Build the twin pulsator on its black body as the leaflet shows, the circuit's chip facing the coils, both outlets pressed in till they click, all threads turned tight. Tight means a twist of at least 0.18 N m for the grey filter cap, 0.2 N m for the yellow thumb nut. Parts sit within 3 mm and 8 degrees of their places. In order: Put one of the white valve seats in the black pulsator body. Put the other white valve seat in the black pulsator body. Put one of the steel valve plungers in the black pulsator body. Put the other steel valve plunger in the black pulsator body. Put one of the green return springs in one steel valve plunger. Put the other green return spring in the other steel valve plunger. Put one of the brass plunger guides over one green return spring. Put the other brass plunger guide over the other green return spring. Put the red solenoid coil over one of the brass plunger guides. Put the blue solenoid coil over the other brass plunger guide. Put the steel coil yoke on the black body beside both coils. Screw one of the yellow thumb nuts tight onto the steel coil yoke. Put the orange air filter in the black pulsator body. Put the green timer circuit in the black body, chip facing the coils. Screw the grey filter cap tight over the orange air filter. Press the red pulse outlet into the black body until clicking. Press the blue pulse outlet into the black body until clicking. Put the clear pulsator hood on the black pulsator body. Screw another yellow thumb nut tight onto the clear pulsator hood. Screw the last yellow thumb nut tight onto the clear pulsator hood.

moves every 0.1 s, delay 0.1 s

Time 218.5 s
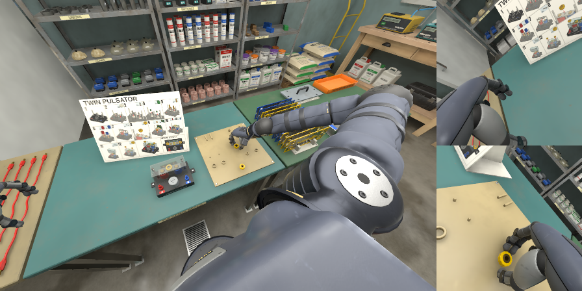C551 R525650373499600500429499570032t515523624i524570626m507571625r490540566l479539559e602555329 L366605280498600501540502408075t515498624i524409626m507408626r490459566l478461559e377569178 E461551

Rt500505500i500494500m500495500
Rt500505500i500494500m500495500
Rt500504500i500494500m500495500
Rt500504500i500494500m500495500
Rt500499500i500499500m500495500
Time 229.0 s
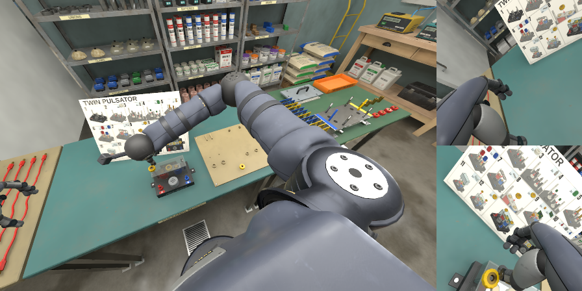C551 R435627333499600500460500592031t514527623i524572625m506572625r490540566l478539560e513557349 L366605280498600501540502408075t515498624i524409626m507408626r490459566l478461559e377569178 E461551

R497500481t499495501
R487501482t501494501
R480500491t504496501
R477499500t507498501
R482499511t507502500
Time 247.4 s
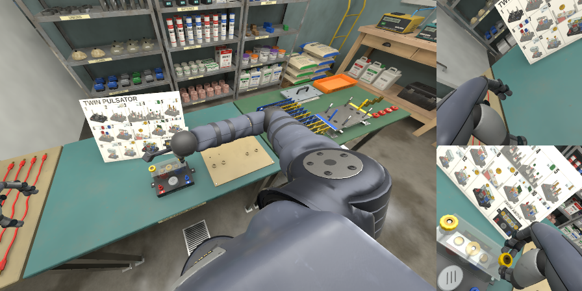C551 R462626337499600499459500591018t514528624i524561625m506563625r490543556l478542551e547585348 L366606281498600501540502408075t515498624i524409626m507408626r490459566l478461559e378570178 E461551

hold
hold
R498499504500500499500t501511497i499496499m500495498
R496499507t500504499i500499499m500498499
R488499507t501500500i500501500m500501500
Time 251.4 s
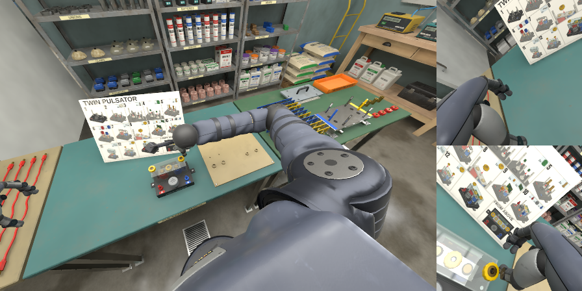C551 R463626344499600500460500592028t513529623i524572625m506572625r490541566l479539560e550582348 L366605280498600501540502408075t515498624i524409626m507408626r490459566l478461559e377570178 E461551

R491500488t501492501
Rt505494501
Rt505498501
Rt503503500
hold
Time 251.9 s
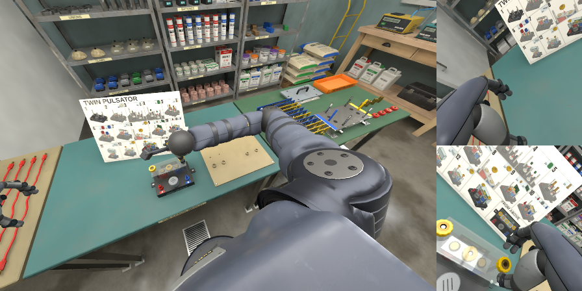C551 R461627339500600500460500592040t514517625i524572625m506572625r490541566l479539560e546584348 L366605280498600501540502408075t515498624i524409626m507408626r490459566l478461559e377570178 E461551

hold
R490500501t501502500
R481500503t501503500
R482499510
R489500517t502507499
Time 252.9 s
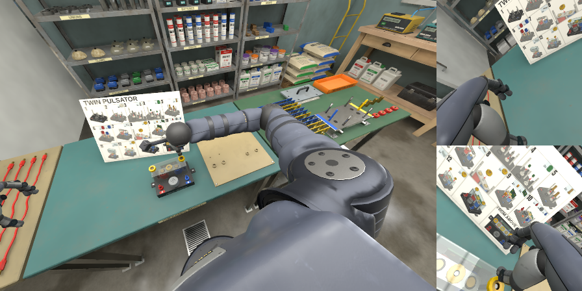C551 R460626347500600500460500592030t517527623i524572625m506572625r490541566l479539560e549582348 L366605280498600501540502408075t515498624i524409626m507408626r490459566l478461559e377570178 E461551

R508500483t498495501
R496500480t500494501
R487500483
R480500491t504495501e476509497
R477500501t506499501
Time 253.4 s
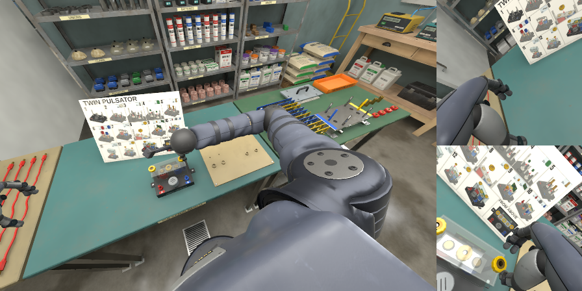C551 R460627339500600500460500591038t510519624i524572625m506572625r490541566l479539560e544585348 L366605280498600501540502408075t515498624i524409626m507408626r490459566l478461559e377570178 E461551

R482500511t507502500
R491500519t505506500
R505500520t502505499
R515500517t500505499
R521500507t496503499
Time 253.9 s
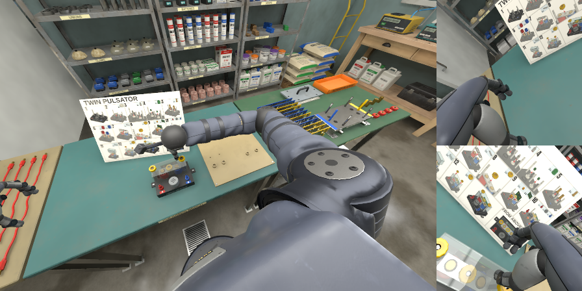C551 R456627346500600500460500592036t521522624i524572625m506572625r490541566l479539560e545583348 L366606280498600501540502408075t515498624i524409626m507408626r490459566l478461559e378570178 E461551

R523501497t494500500
R517501487t493496501
R507502480t495493501
R495501479t497491501
R485500482t500491501
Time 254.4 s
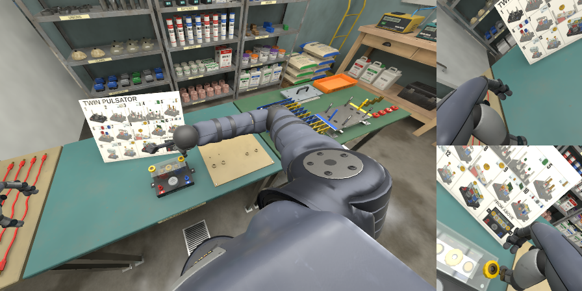C551 R463627342500600500460500592031t512526623i524572625m506572625r490541566l479539560e548584347 L366605280498600501540502408075t515498624i524409626m507408626r490459566l478461559e377570178 E461551

R479500492t504493501
R477500502t507497501
R484500513t507502501
R494500519t505506501
R508500519t502507500
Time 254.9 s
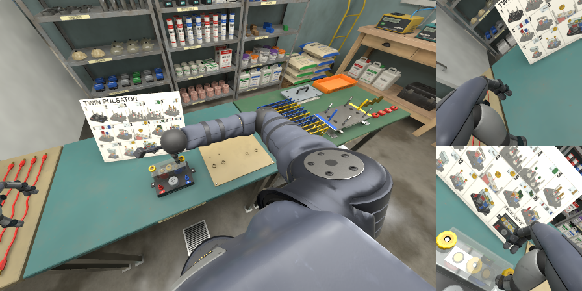C551 R455627342500600500460500592043t516514625i524572625m506572625r490541566l479539560e542584348 L366606281498600501540502408075t515498624i524409626m507408626r490459566l478461559e378570178 E461551

R517500515t500508499
R522501506t494508499
R523501495t491502500
R516501485t491497500
R505501479t494493501
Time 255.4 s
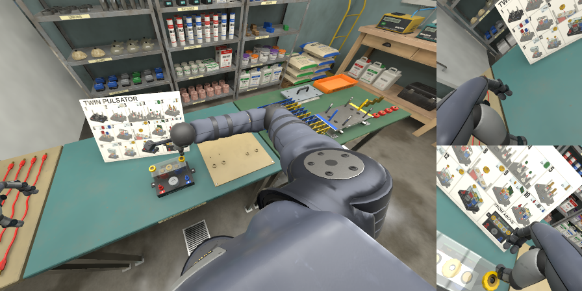C551 R463627346500600500461500592029t517529624i524572625m506572625r490541566l479539560e550582348 L366605280498600501540502408075t515498624i524409626m507408626r490459566l478461559e377570178 E461551

R492501480t497494500
R484501483500497500500t500493501
R489500486500483500500t504495501
R499500490500468500500t507499501
R507500495500460499500t505501500
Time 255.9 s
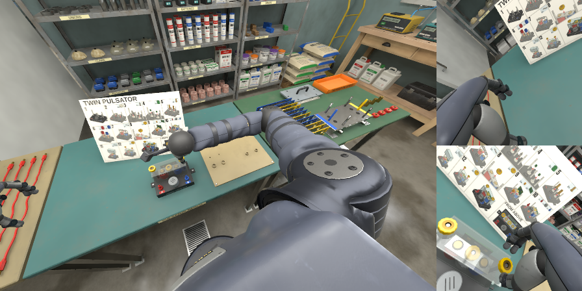C551 R460627337500600500445500584038t511519624i524572625m506572625r490541566l479539560e551582348 L366606281498600501540502408075t515498624i524409626m507408626r490459566l478461559e378570178 E461551

R509500498500461500500t503502500
R505499500500475501500
hold
Rt500501500
hold
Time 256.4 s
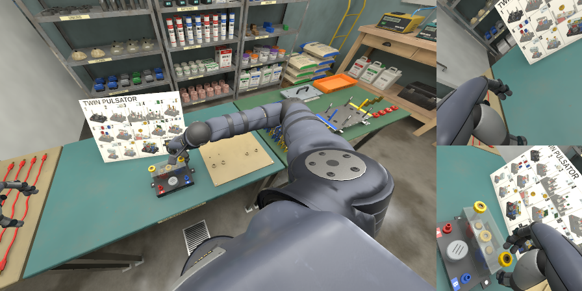C551 R462627336500600501415499552037t515521625i524572625m506572625r490541566l479539560e560576348 L366605280498600501540502408075t515498624i524409626m507408626r490459566l478461559e377570178 E461551

Rt500505500i500495500m500496500
Rt500505500m500495500
R501500500t500505500i500495500m500495500
Rt500505500i500494500m500495500
Rt500505500i500495500m501495500
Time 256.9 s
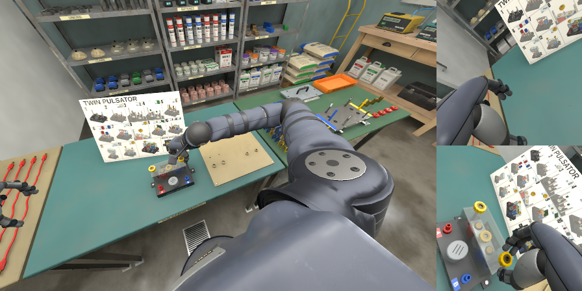C551 R462627336500600500415500553026t515526625i524567625m506567625r490541566l479539560e561576348 L366605280498600501540502408075t515498624i524409626m507408626r490459566l478461559e377570178 E461551

Rt500505500i500494500m501495500
Rt500502500i500499500m500500499
Rt500505499i499497499m500497499r500500499l500500499
Rt501510497i499494498m499495498r500500497l500500498
Rt501514495i498492497m500492497l500500497
R500500500500503500500r500500497
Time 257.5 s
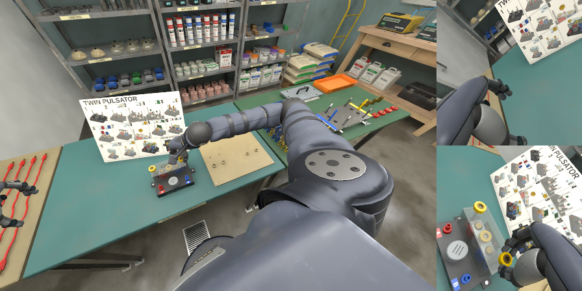C551 R462627336500600500415500553019t516530624i524564626m506565626r490541565l479539558e561576348 L366605280498600501540502408075t515498624i524409626m507408626r490459566l478461559e377570178 E461551

R500500500500522500500t501514496i498491498m500491497r500500497l501500497
R500500499500542500500
R500500499500552500500r500500497l501501498
R500500499499555500500r499500497l500500498e445511500
R500501499499555500500e442491504
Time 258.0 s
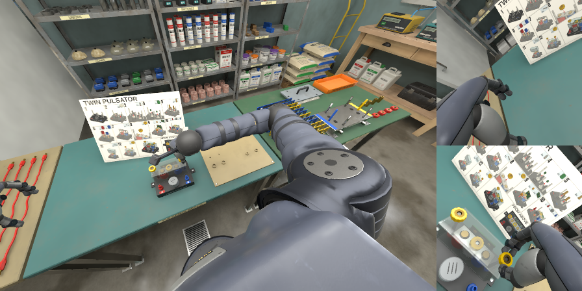C551 R462627336499600500460500592018t515530624i524563626m507565625r491540561l479540554e543584348 L366605280498600501540502408075t515498624i524409626m507408626r490459566l478461559e377570178 E461551

R499501499500554499500r500501497l500500498e441473506
R499500499500552499500e444456506
R500500500500550499500e452452503
R500500500499551499500i499492497r499501498l500501499e461463498
R500500500499553499500e469473495
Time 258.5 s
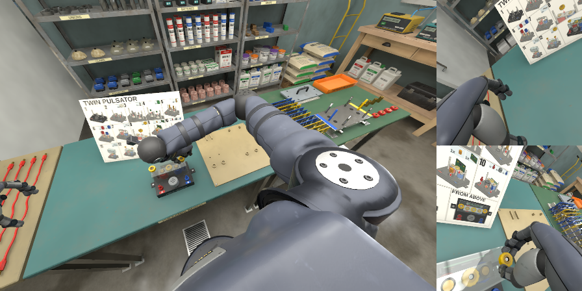C551 R462627337499600501552500585018t515530624i524563626m507564625r490541557l479540552e517565349 L366606281498600501540502408075t515498624i524409626m507408626r490459566l478461559e377570178 E461551

R500501500499554500500e474476494
R501501500500554500500e480473495
R501500500499554500500m499492497r500501499l500501499e485470496
R501500500499554500500e492474497 Le500500501
R500500500499554501500
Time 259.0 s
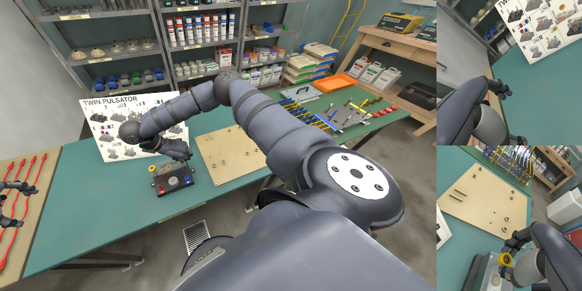C551 R462627337500600500600500503018t514530624i524562625m506564625r490542556l478541551e507551347 L366605281498600501540502408075t515498624i524409626m507408626r490459566l478461559e377570178 E461551

R501500500500554501500e513502506
R501500500499554501500t505514496r500501500
R501500499499553500500
R500500499499536500500t510514496
R500500499500515500500
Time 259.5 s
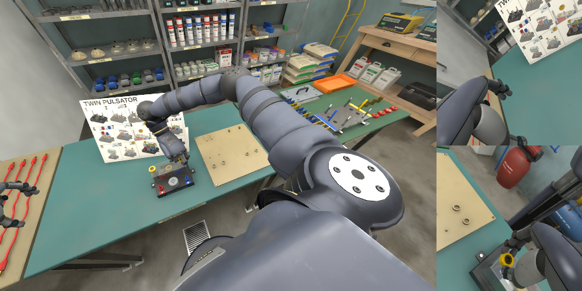C551 R462628337500600500559500419017t508531624i525561625m506564625r490543556l478542550e517554350 L366606280498600501540502408075t515498624i524409626m507408626r490459566l478461559e377570178 E461551

Rt513515496
hold
hold
hold
hold
R501500501
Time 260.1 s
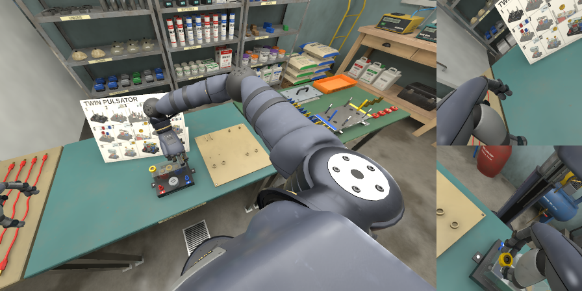C551 R462628337500600500555500416017t509531624i525562625m506563625r490543556l478542550e518554351 L366606281498600501540502408075t515498624i524409626m507408626r490459566l478461559e377570178 E461551

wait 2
R501500501500507500500t514516496i498492498m500492497
R501500501500515500500t515518495i497491498
R502500501500523501500i497491497m500491496
R502500501500527501500
R502500501500520500500
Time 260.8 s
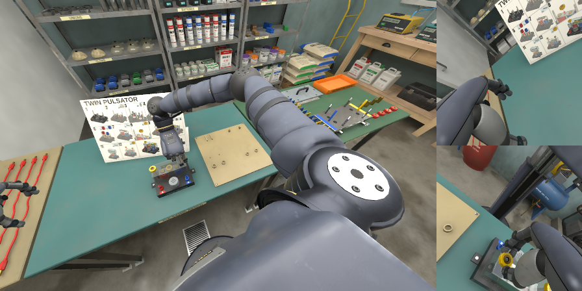C551 R462628337500600500534500406017t508531624i524561625m506564625r490543556l478542550e524555353 L366606281498600501540502408075t515498624i524409626m507408626r490459566l478461559e378570178 E461551

R501500501
hold
hold
R501500501500508500500
R501500501500515500500
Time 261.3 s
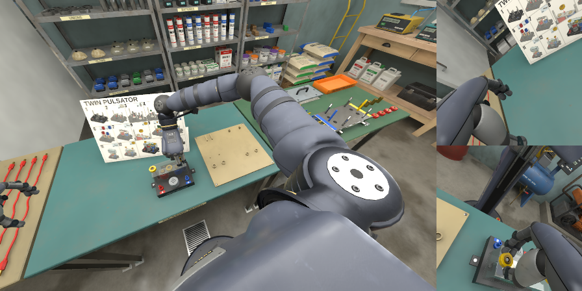C551 R462628337500600500522500403016t507531623i524561625m507564625r490543556l478542550e526555353 L366606281498600501540502408075t515498624i524409626m507408626r490459566l478461559e378570178 E461551

R501500501500524501500
R501500501500528501500
R500500500500520501500m498488495
hold
R497500501t506515495i499495499m499486495
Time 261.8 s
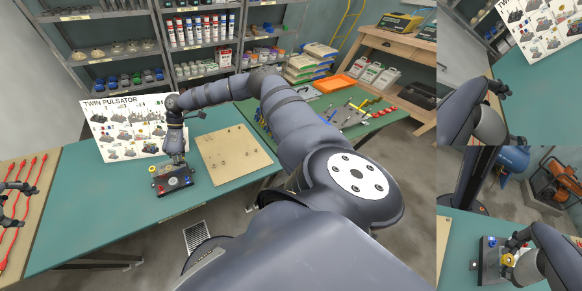C551 R462628337500600500488500401012t521534624i523558624m506566625r490543556l478542550e534555354 L366606281498600501540502408075t515498624i524409626m507408626r490459566l478461559e377570178 E461551

Rt501512496
Rt499509497i500497499m500490497
R499500501t497506498i500499499m500492497
R501500501500500500500t496504499i500501500m500493498
R501496501t496502499m500494498
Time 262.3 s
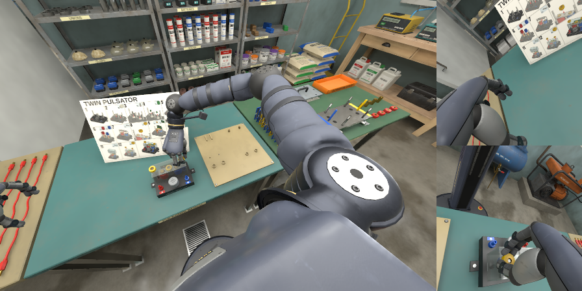C551 R463628337500600500488500401012t521534624i523558624m506566625r490543556l478542550e535555354 L366606281498600501540502408075t515498624i524409626m507408626r490459566l478461559e377570178 E461551

R500492501t496501500i500502501r500499501l500500501
R500489501t496500500i500501500m500494498r500499502l501499502
R500487501t496500500m500494498r500499503l501499503e502491501
Rt497501500i500499500e501493500
Rm500499500r500499502l500500502
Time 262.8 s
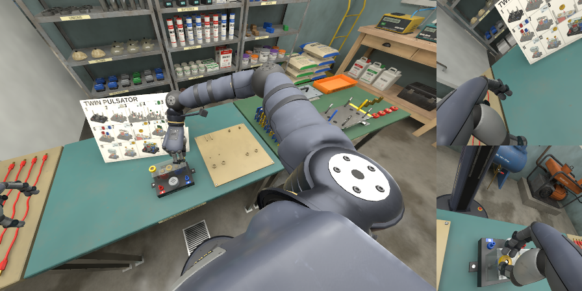C551 R463624337500600500488500401011t516534624i523560625m506561624r490542558l479541553e536552354 L366606281498600501540502408075t515498624i524409626m507408626r490459566l478461559e377570178 E461551

R499500500m500499501r500498508l500498507
Rt500503500i500497500m500497501
Ri500496501
Rt500503500m500495500
Rt500503500i500495500m500495500
